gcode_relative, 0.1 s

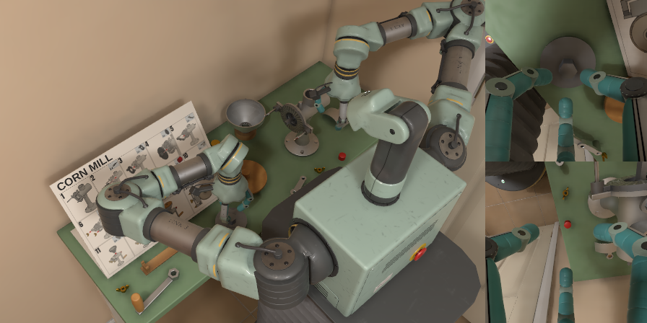R 347 -273 239, 0 0 -100, 78 -62 0, 68, tips 0 -42 146, 37 21 146, -36 21 147. L 376 72 74, 0 0 -100, 100 7 0, 37, tips 0 27 146, 23 -13 146, -22 -13 146. Base. Camera -216 516 1227, 48 -39 -79, -63 -77 0

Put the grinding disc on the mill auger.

T1 G91 G1 X0.0 Y0.0 Z0.0 A0.0 B0.0 C0.0 S68.1
T2 G91 G1 X0.5 Y-1.4 Z-9.3 A0.0 B0.0 C-0.6 S36.7
